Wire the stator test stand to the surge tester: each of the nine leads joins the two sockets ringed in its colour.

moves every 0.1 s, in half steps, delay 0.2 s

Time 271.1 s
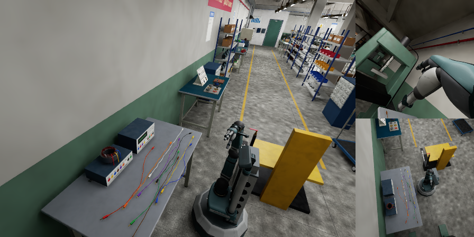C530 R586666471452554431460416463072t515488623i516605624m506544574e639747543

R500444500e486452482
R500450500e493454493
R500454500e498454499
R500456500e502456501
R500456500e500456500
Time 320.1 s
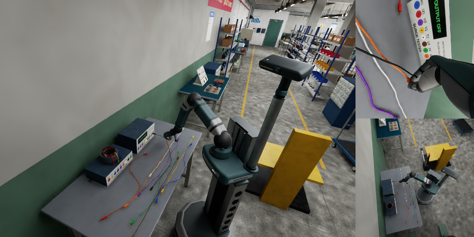C530 R496757591521585549403513519000t513537625i516558626m507545563e535626536

R459484510512454469500i501487496
R455490512511454471500t502511497i501488497
R455496512511454471500t502513496i502486496
R453500511510452473500t503515495i503484495
R455506512511452474500t503517495i503483494
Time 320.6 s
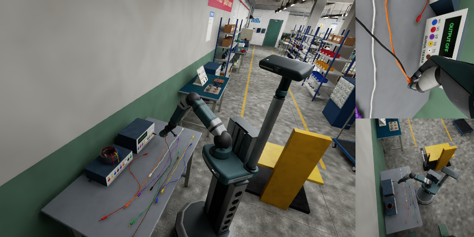C530 R485752594519573566409539483000t513537625i516558626m507545562e532625533

R456512513511452474500t503519494i503482493
R456516513510452475500t503520493i503480492
R458520514510452475500t503521492i503479492
R462526515510452475500
R466532513508458479500
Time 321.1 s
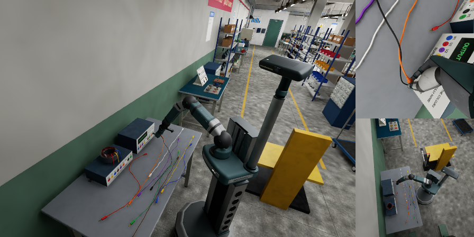C530 R473753598504563578435561454000t513537625i516557626m507545562e527632533

R470532511506468485500
R477526508503480492500
R484518506501490496500t503517494i503481493
R492510501t502512496i502486495
R497504500t502510497i502488496
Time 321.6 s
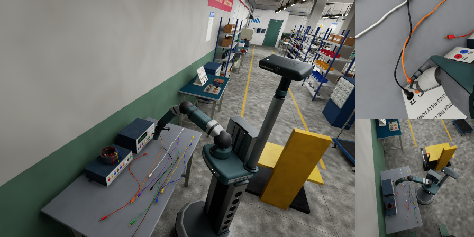C530 R464760601489558580463572442000t513538625i516558627m507545562e522643535

hold
hold
hold
hold
hold
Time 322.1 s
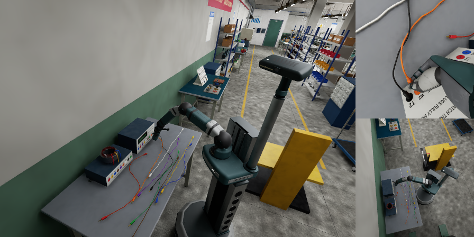C530 R463762601488559580464573441000t513537625i516558627m507545562e522645535

R496500502503496500500
R492500504504492501500
R489500505
R489500505
R488500503
R487500505
R488500506
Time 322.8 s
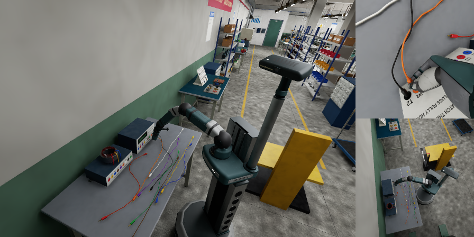C530 R461761602485557581466574442000t513537625i516558627m507545562e521647535

R492500504
R493498503t501513496i502487496
R493498503t501514495i502486495
Rt501516494i502484494
Rt501517494i503482493
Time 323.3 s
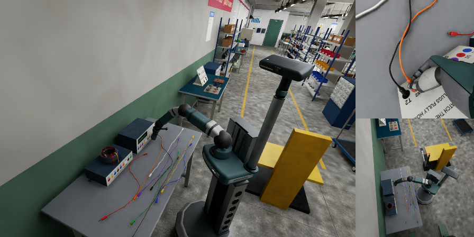C530 R459761603485557581466574442000t513537625i516558627m507545562e521648535

Rt502519493i504481493
Rt502521492i504480492
Rt503526490i504475489m500500501
R496502502t505539479i503461477m500500502
R492502504t508549468i506452464m500500501
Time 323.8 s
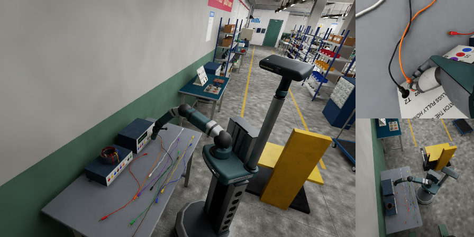C530 R459761603485557581466574442000t513537625i520557627m507545562e521649535

R488500506t510550467i510451463
R487500505m500500499
R485500507
R484500508t511546468i511449461
R480500510
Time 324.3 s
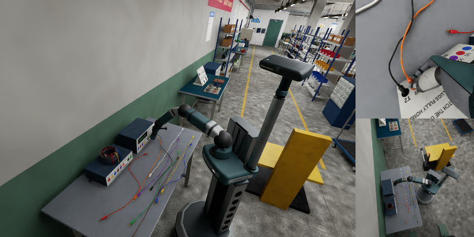C530 R458761604485557581466574442000t511541624i517559627m507545564e520650535

R480498510t509544470i511447460
R483500510t511544470i511447462
R481498509
R481496509
R481496509
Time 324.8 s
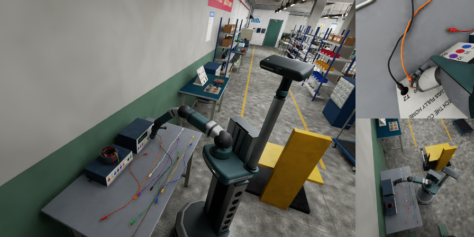C530 R456761605485558580466573441000t513543623i517561627m507545563e520652535

hold
hold
hold
R489502502t503524488i504467487
R492508497t499500500i500499500
R493508495t500498500i500502500
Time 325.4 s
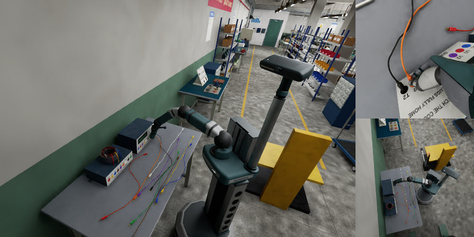C530 R456760605485558580467573441000t515545623i517564627m507545563e520652535

R496506495t500498499i500505499
R501502491t500492500i499507499m500499503
R505494486500500500500t500491500i499502499m500499506
R509484477t501491500i499498499
R517476470499502502500t500495500m500500506
